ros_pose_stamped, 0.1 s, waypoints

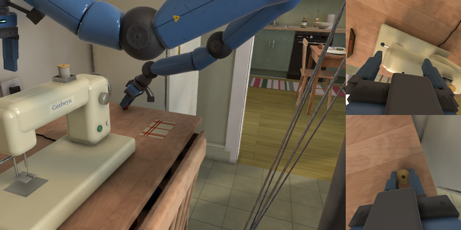R 765 -305 33, 61 -8 -79, -13 -99 0, 28. L 718 345 328, 17 3 -98, 20 -98 0, 94. Camera 165 770 470, 30 -88 -37, -94 -33 3
right_pose: {position: {x: 0.7655, y: -0.3055, z: 0.0331}, orientation: {x: 0.944, y: -0.062, z: 0.325, w: 0.019}}
right_gripper: {position: 0.0283}
left_pose: {position: {x: 0.7183, y: 0.3447, z: 0.3280}, orientation: {x: -0.991, y: -0.099, z: -0.089, w: 0.008}}
left_gripper: {position: 0.0940}

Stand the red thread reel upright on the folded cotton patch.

right_pose: {position: {x: 0.7595, y: -0.3017, z: 0.0558}, orientation: {x: 0.946, y: -0.063, z: 0.318, w: 0.018}}
right_gripper: {position: 0.0001}
left_pose: {position: {x: 0.7186, y: 0.3450, z: 0.3284}, orientation: {x: -0.991, y: -0.099, z: -0.089, w: 0.008}}
